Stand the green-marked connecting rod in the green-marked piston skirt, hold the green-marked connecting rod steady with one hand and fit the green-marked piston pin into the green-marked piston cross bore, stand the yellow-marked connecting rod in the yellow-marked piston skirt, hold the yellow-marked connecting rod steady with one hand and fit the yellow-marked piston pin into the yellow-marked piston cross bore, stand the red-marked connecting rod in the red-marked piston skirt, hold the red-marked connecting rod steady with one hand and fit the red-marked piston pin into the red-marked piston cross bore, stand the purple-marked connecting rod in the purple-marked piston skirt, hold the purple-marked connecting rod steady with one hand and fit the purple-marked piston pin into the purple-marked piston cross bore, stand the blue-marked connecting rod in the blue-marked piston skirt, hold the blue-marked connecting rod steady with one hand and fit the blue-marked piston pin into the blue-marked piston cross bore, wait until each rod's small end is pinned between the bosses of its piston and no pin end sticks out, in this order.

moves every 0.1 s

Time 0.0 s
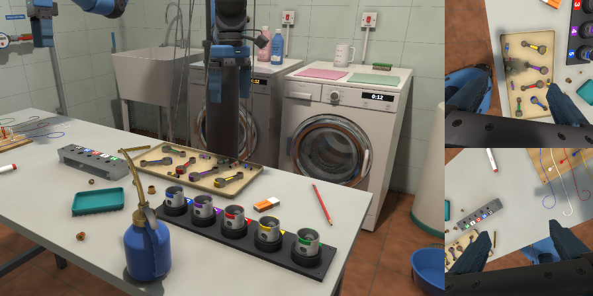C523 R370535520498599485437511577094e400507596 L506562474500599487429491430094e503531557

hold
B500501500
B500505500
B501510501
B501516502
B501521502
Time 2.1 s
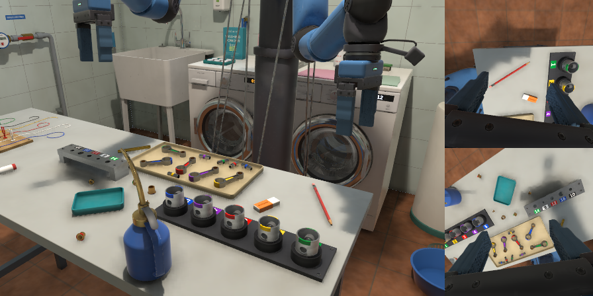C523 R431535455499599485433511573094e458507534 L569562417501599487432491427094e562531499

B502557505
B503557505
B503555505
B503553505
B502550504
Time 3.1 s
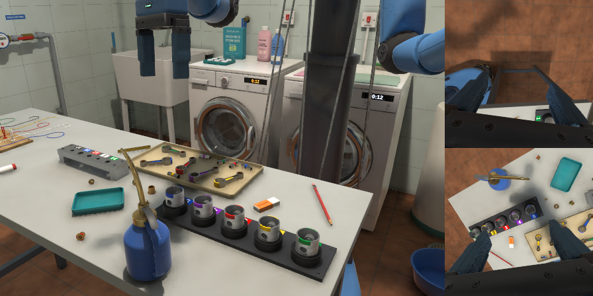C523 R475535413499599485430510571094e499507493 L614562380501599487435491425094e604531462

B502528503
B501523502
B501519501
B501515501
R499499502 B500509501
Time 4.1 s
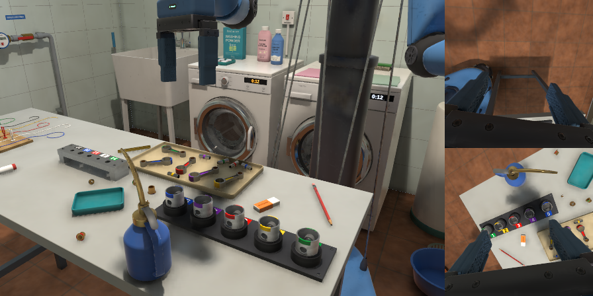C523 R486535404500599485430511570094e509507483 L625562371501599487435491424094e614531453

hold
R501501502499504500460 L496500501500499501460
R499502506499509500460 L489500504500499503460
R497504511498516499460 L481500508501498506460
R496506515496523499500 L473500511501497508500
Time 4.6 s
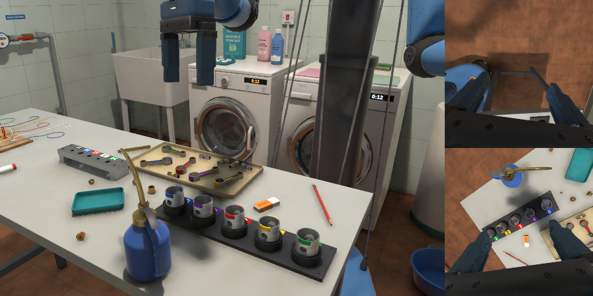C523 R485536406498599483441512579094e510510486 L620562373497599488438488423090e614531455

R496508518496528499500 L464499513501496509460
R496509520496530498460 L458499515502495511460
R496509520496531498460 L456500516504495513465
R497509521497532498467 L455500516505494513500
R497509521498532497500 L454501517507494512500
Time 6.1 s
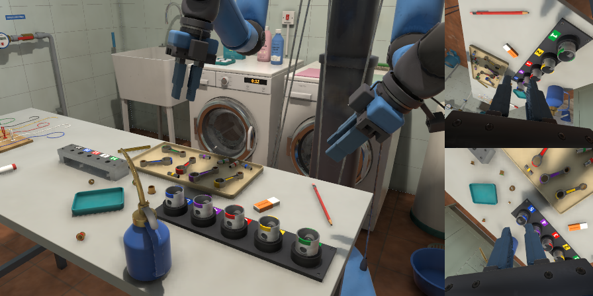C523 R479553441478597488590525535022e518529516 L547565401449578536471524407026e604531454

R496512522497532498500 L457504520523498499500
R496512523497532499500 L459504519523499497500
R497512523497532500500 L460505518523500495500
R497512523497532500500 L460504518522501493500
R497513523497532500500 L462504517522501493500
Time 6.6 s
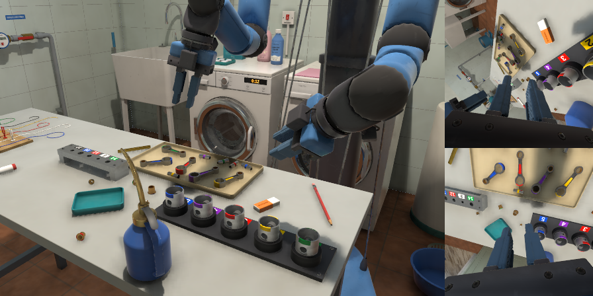C523 R477559454475597497594524474022e521531524 L525568412455560566476563426026e592525442

R496513522497531501500 L468504514519501494500
R497513522497531502500 L474503511515501495500
R497513523497532502500 L481501508510501496500
R497513523497532502500 L489500505506500497500
R498514523497532503500 L495500503503500499500
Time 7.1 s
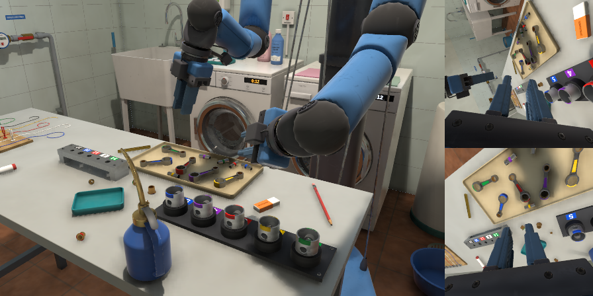C523 R475567466473596507561523424022e523533531 L512570418461544581481582446026e579516431

R498514523497532504500
R497514523496531505500 L500499500
R497514523495531506500
R497514523494531507500
R496514522494531507500
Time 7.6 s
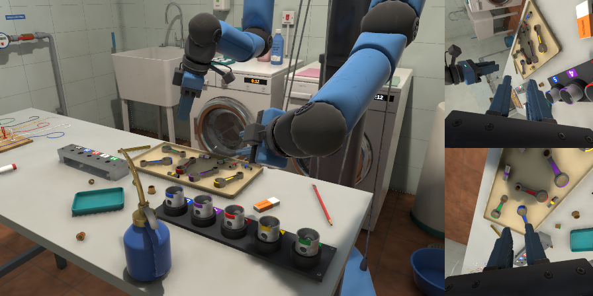C523 R473575479471594516504518402022e527534539 L511570418461544581481582446026e579515430

R496514522494530507500
R497514523494530508500
R497513521494528508500
R498512518494524507500
R498509513496517505500
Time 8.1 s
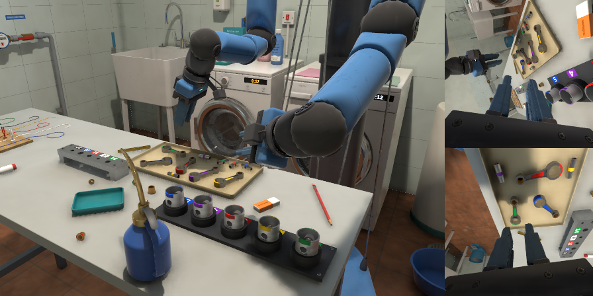C523 R471583490468592522451504413022e530534546 L511570418461544581481582446026e579515430

R499505508498511503500
R500502503499505502500
hold
R500500500500500500500
hold
L500500500
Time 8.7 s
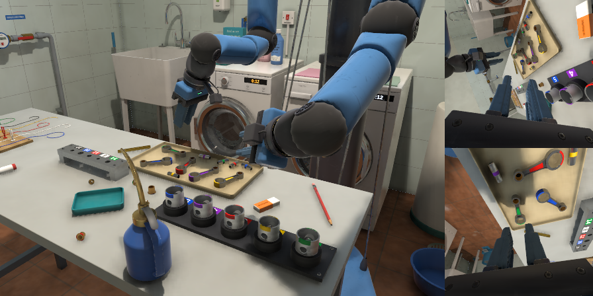C523 R471584492467592523442500419022e531534547 L511570418461544581481582446026e579515430

R500505501e500505500 L500505500e500505500
R500513500e500514501 L500513500e500514500
R500519500e500520500 L500519500e500520500
R500520500e500521500 L500520500e500521500
R500516500e500518500 L500516500e500518500
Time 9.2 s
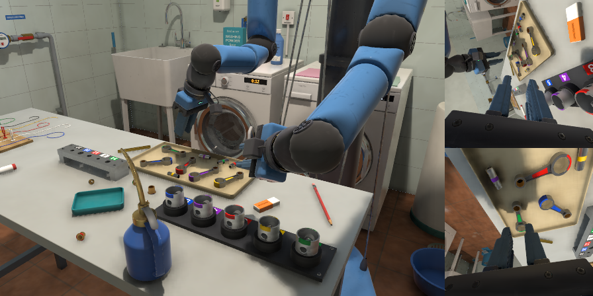C523 R471592492467592523442500418022e531541547 L511577418461544581481582446026e579522430

R500509500e500510500 L500509500e500511500
hold
hold
hold
hold
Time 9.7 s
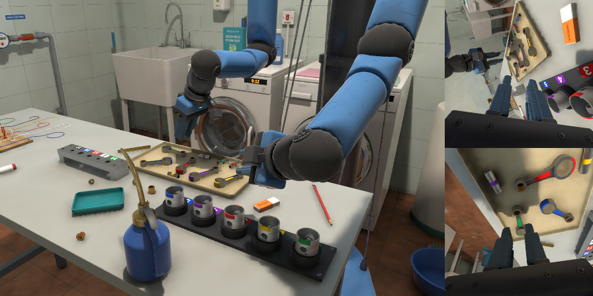C523 R471594492467592523442500418022e531544547 L511580418461544581481582446026e579525430

R498505502
R495512504
R491521506
R489526508
R491524508
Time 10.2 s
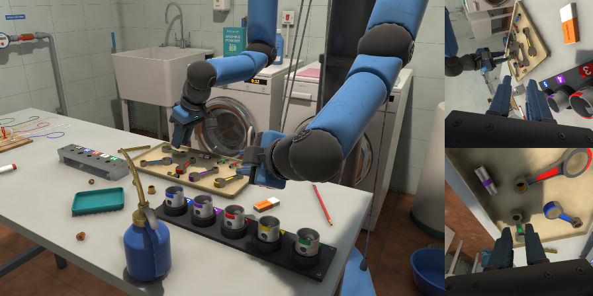C523 R467603495468592524442500419022e531544547 L511580418461544581481582446026e579525430

R493519506
R496511503
R498505501500500500478
R499502500
hold
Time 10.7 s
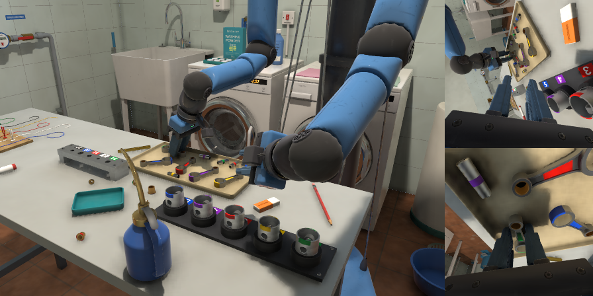C523 R465609497468592524442501419018e531544547 L511580418461544581481582446026e579525430

hold
hold
hold
R500499501
R500496500 L500500501
R501491499499499501500 L499501503
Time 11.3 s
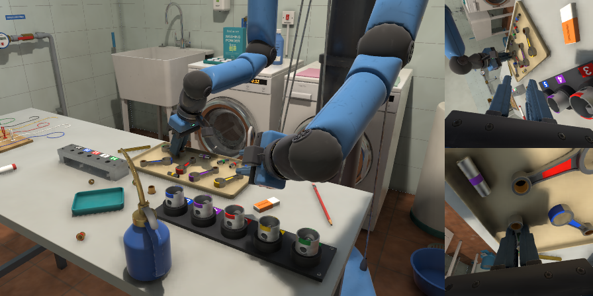C523 R465608496468592523442500418010e531544547 L511580418461544581481582446026e579525430

R504487494499495501500 L498502504
R507486489499489502500 L498502505
R511487482498482503500 L498502505
R515490476497476504500 L498502505
R518492472496472505500 L498503505
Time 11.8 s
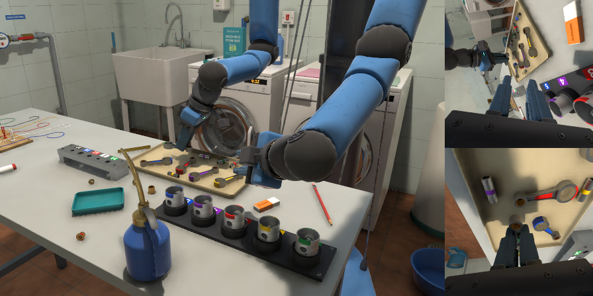C523 R471601487457590508471494405010e534543552 L510581421461544581481582446026e579526432

R520494469495470505500 L498503505
R521495468495470506500 L498502505
R521494468496470507500 L498502505
R522494467496470508500 L498502504
R522494467495470508500 L498501503
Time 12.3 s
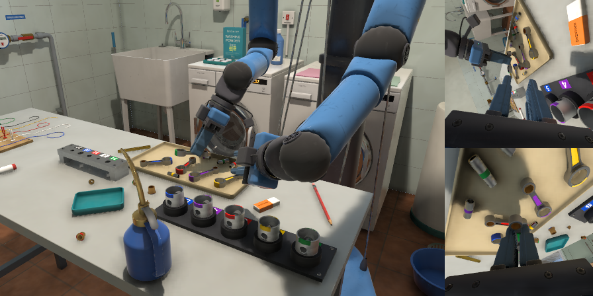C523 R483598469451583474529487405010e534542560 L509582423461544581481582446026e578527433

R523494467495470509500
R523493467495470511500
R524493467494471512500
R525493467493472512500
R525493467493472512500 L500500500
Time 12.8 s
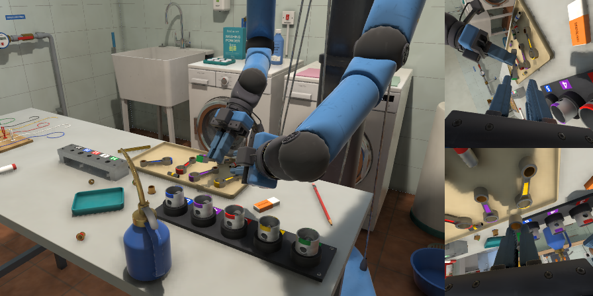C523 R496594451458569440576491436010e532541564 L508583424461544581481582446026e578527433

R525493467493472513500
R523492469493475513500
R521493474493479511500
R515495481495485508500
R509497488497490506500
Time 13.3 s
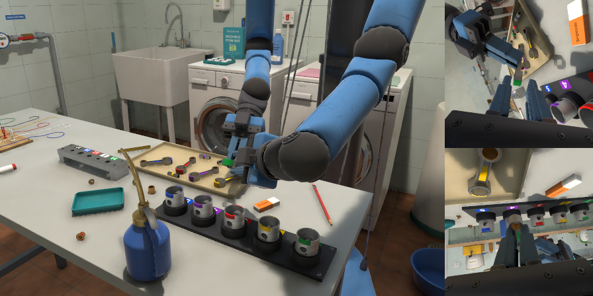C523 R507591437473554420595503470010e531542562 L508583423461544581481582446026e578527433

R505499494498495503500
hold
hold
hold
L499502503501500499500
L497504507
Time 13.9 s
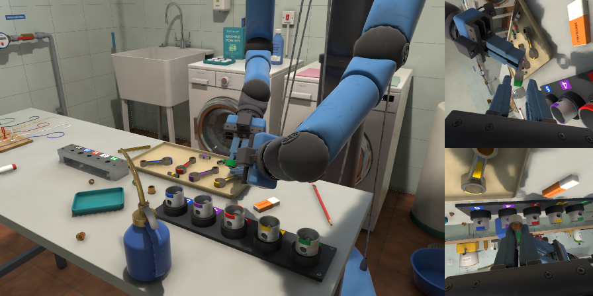C523 R508591436475553419596504473010e531542561 L508583424461544581482583447026e578526433

L494505512
L493507514500501500500
L495506512
L497503508500500500474
L499501504
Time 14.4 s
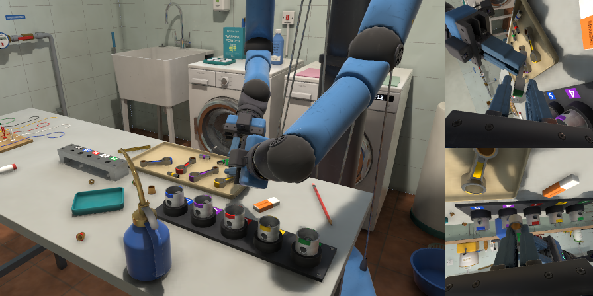C523 R507591436475553419596504473010e531542561 L505586430462543582482583447026e577527436

hold
L500500500
hold
hold
R500499500500499500514
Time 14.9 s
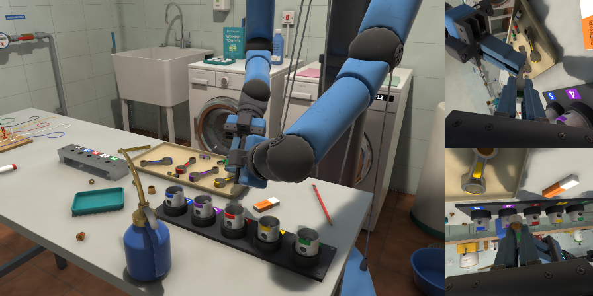C523 R507591436474553419596504473010e531542561 L505586430462544581482583447014e577527436

R500499500500499500513
hold
hold
hold
hold
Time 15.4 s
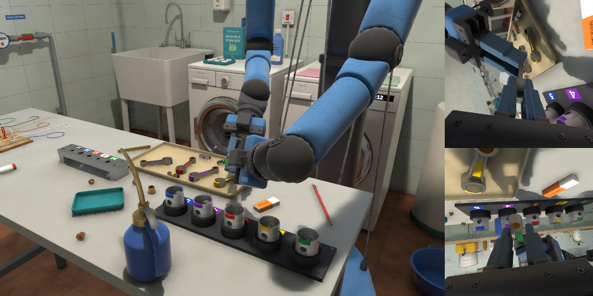C523 R507591436475553419596504473023e531542561 L505586430462543582482583447014e577527436

R500500502500500500497
R501498505
R502494510500501499500
R503492519503504497500 L501499499499500500500
R502492526506508495500 L503498497498500501500
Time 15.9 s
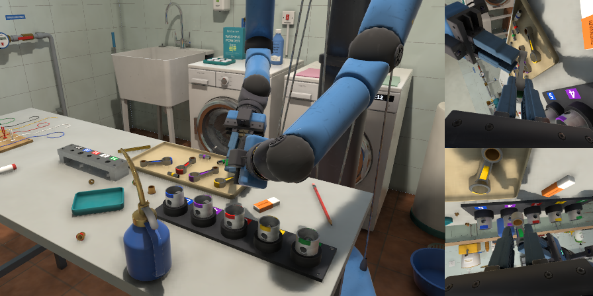C523 R508589441474555421596503471020e531541566 L505586430462544581482583447014e577527436

R499494533509513491500 L508494490494501504500
R496497537512518488500 L513490481490502507500
R495501538514521486500 L520485470484503510500
R494505539515522486500 L526482462480504512500
R494509540516523487500 L529483457477505512500
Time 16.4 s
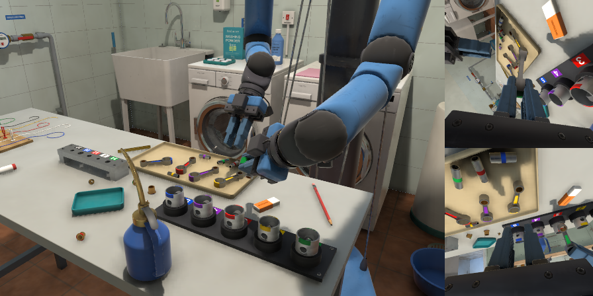C523 R506588461467577446580493440020e530539573 L514580417458557571468564430014e586532439

R494511540516524487500 L531484454475506512500
R495512537514523489500 L532486453474506510500
R496512532513520491500 L532490453473506508500
R497510524510515493500 L529495456475505506500
R498507515506509496500 L526499461478505504500
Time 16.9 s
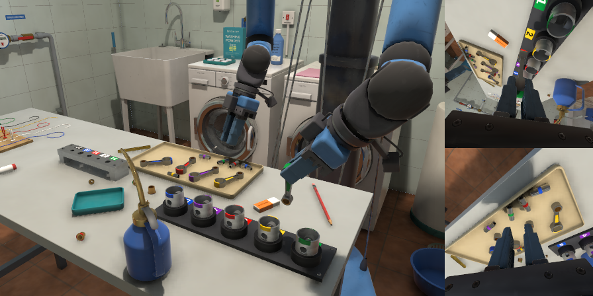C523 R504594480469593479551498414020e532539571 L531573392452577542452517414014e594534439

R499504508504505498500 L519505470484504503500
R500501502 L512508481490502502500
R500500500500500500500 L506509491494501500500
L502507497
L500504500
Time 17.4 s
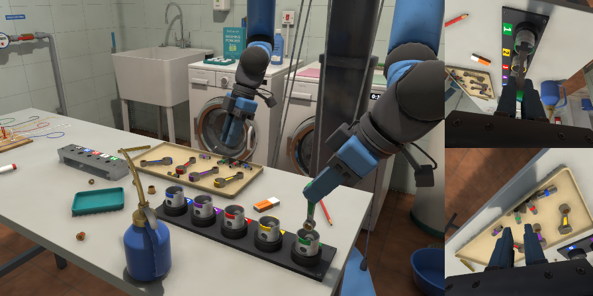C523 R503595481470594484547500412020e533540570 L538577382451582530448500415014e597535438

hold
hold
hold
R498505499 L500501500
R496512498 L500503500500499501500
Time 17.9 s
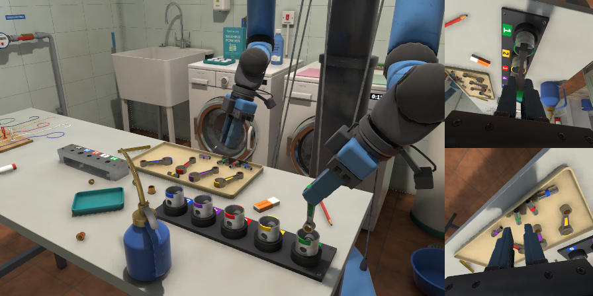C523 R503597481470594484547500412020e533540570 L538578382451582530448500414014e597535438

R493520497 L500505500
R491525496500501500500 L500508500
R492523496 L500509500
R494518497 L500510500
R496511498 L500512500
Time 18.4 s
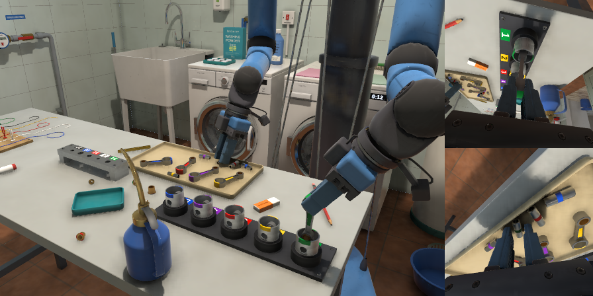C523 R499608479469594484546500411020e534541566 L537583382451582530449500414014e597535439

R498505499 L500511500
L500508500
R500500501500500500480 L500505500
L500503500
hold
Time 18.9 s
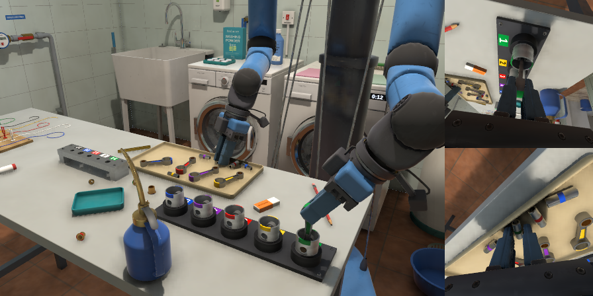C523 R499609479469594484546500411011e534541566 L537587382450582529449500414014e597535439

hold
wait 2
R500500500
R497498498
R493497496
R490499495
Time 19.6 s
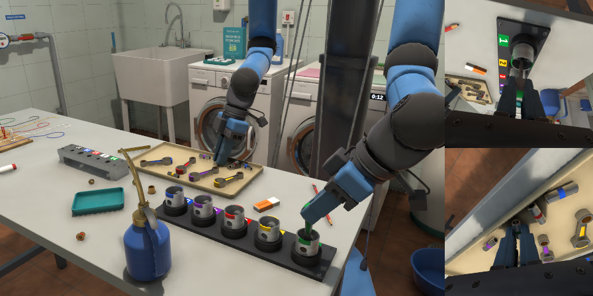C523 R497608478470594484546500411011e534541565 L537587382450582529449500414014e597535439

R489502495500500501514
R493501496500500501507
hold
hold
hold
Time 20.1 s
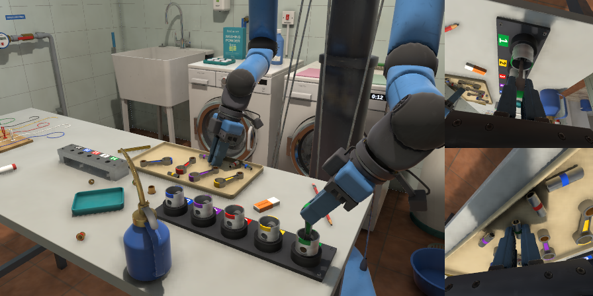C523 R494609477469594484546500411019e534542562 L537587382451582529449500414014e597535439

hold
R501500501
R506500503
R511499506
R511499506
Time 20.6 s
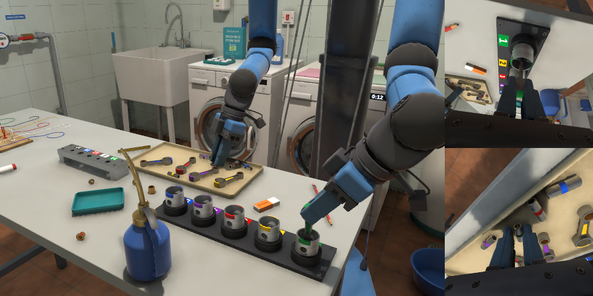C523 R497609478469594484546500411018e534541564 L537587382451582529449500414014e597535439

R507501504500500500482
R504502502
hold
hold
hold
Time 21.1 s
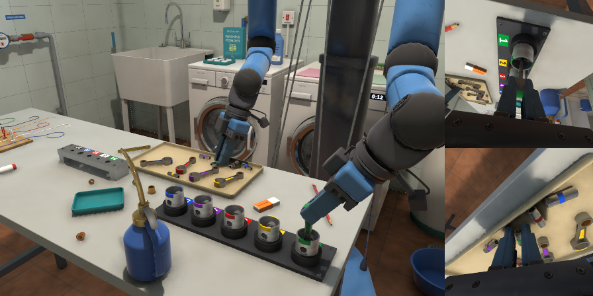C523 R499609479469594484546500411011e533541566 L537587382451582529449500414014e597535439

hold
R500500501
R500496501
R501492498500499499500
R505487491499498499500
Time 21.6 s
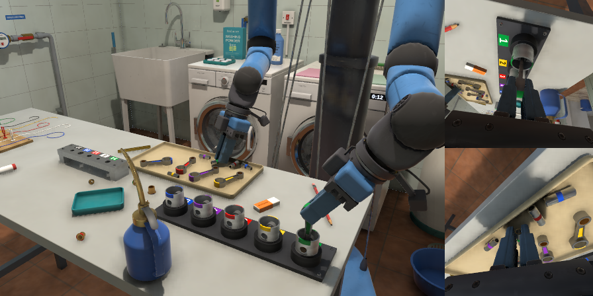C523 R499607479469594484547500412011e534541566 L537587382451582529449500414014e597535439

R511483482499497499500
R518484470498494498500
R524486459497492497500
R528489453496490496500
R530491450496490496500
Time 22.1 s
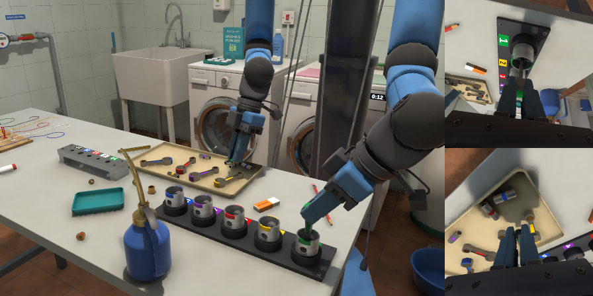C523 R510600461476594476557494418011e530543555 L537587382451582529449500414014e597535439

R531493450496490496500
R532494449496489496500
R532496449495490496500
R532497449495490496500
R531500449496490496500
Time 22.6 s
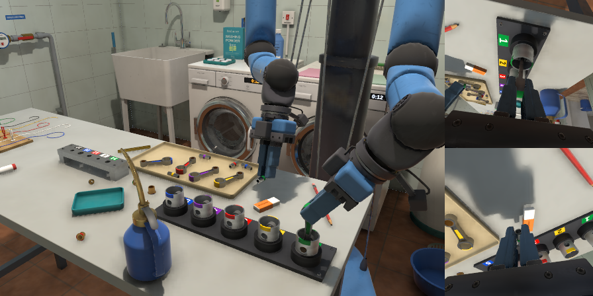C523 R527597433488593465571484431011e529543533 L537587382451582529449500414014e597535439

R532502449496490495500
R531503449495490495500
R530504450495491496500
R525505455496492496500
R519506461497493497500
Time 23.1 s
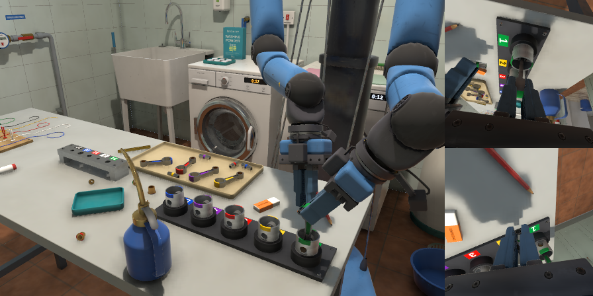C523 R544599405501591458580474446011e533537509 L537587382451582529449500414014e597535439

R509506470498496498500
R502505478499498498500
R497504487499499499500
R497502493
hold
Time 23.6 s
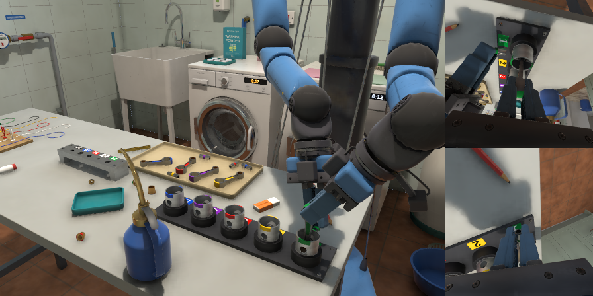C523 R546602394506590456582471451011e534531497 L537587382451582529449500414014e597535439

R499500500
hold
hold
R498500498 L501499500
R496500496 L501499501501500499500
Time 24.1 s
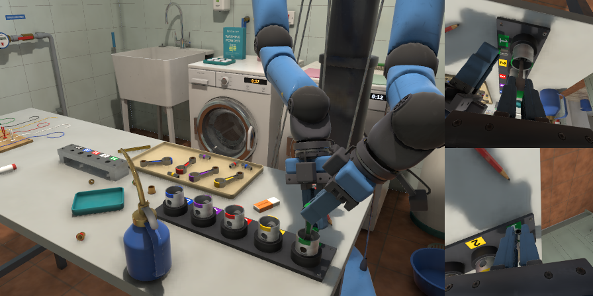C523 R545602393505590456582471450011e534531497 L538587382451582530449500414014e597535439

R496499495498500497500
R497499496496500494500
R498500497495500493500
R498500497495500492500
R497500496495500491500
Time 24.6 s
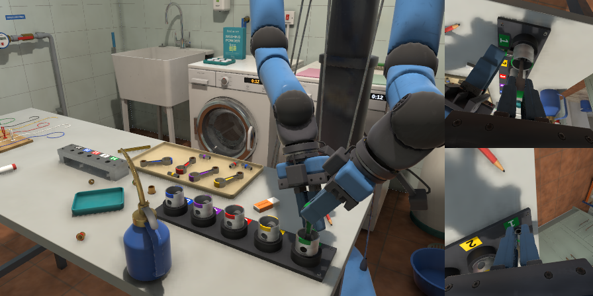C523 R544602391516585449577457453011e531531498 L538587382451582530449500414014e597535439

R497500496495500492500
R497500496495500492500
R497500496495501492500
R497500496495501492500
R497500495495501493500
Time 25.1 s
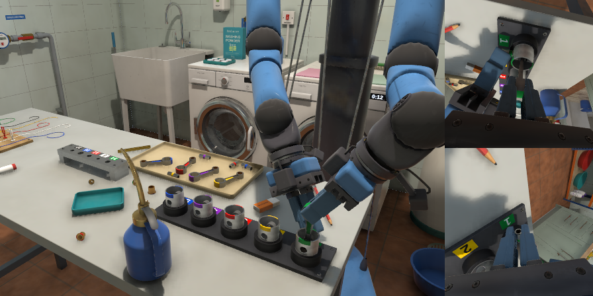C523 R542602389529576442569441458011e528532499 L538587382451582530449500414014e597535439

R497500497497500496500
R499500499499500499500
R499500499
hold
R500500500500500500500
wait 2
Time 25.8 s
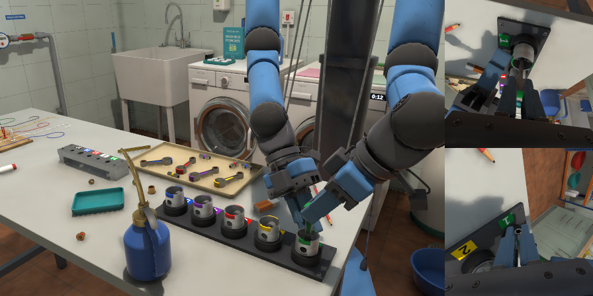C523 R542602389532574441568439459011e527532499 L538587382451582530449500414014e597535439

hold
R500500500500500500500
hold
hold
hold
R500500500500500500514
R500500500500500500507
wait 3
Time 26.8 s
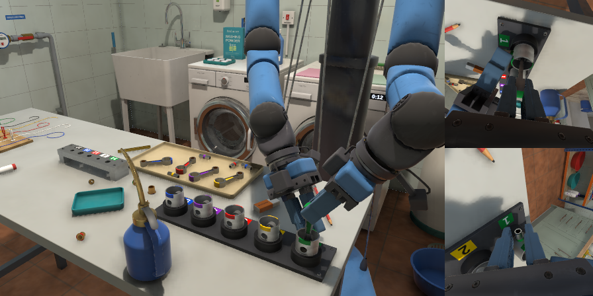C523 R542602389532574441568438459017e527532499 L538587382451582530449501414014e597535439

hold
hold
R504499507500501501500
R510500517
R514499515
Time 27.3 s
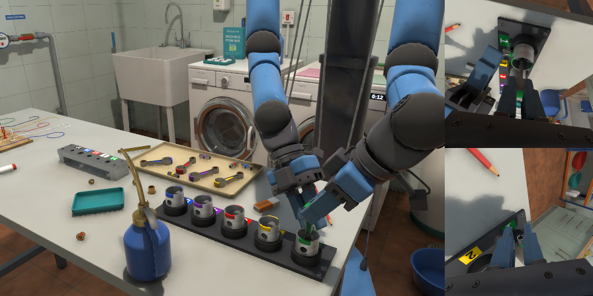C523 R545602393531574441568439459018e528534503 L538587382451582530449501414014e597535438

R514497503
R509497495 L500499500
R502499494 L500500499
R497500494 L499500499
R495499493 L499499499
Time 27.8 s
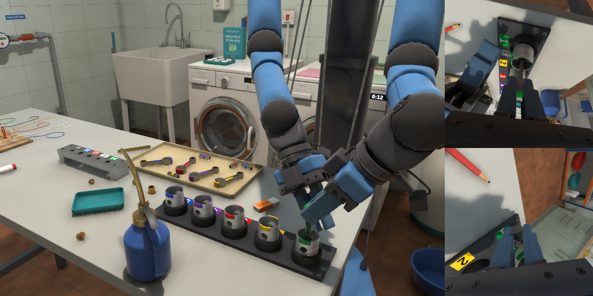C523 R547601391531574441568439459018e529534502 L537587382451582530449501414014e597535438

R495498492500499500500 L499499500500500500500
R495498492
R495498491500500500500 L500500500
R495499490
R496499493
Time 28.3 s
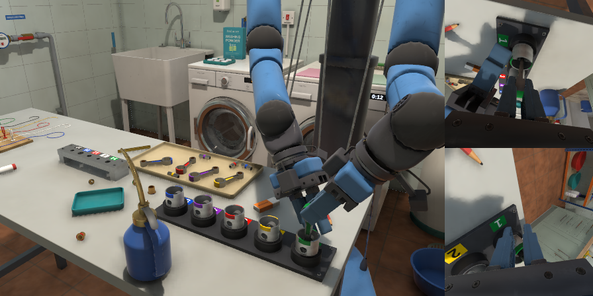C523 R545601386531575441568439459018e528531497 L537587382451582530449501414014e596534438

R498499497
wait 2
L500500500
hold
R499499499
R502499504 L500500500499500500500
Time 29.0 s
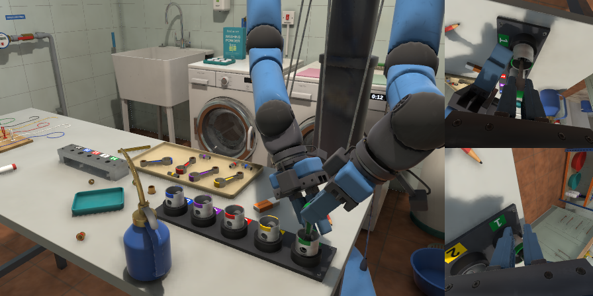C523 R545601386531575441568439459018e528530496 L537587382451582530449501414014e596534438

R505499508 L500500501498500500514
R505499508 L500500500498500500512
hold
hold
hold
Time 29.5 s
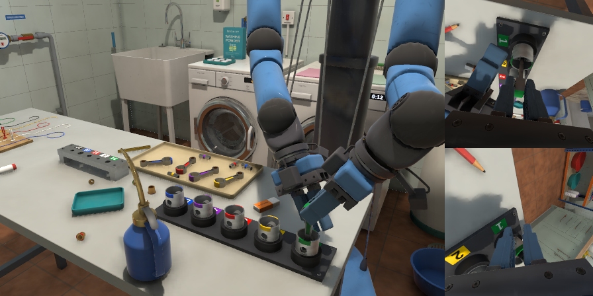C523 R546600389531574441568439459018e528532499 L537587382451582529449500414026e597535439

hold
R500500501500500500504 L500499500
R500498506 L500494500
R500496513501500501500 L501487501
R495494523504500504500 L501478502501499500500
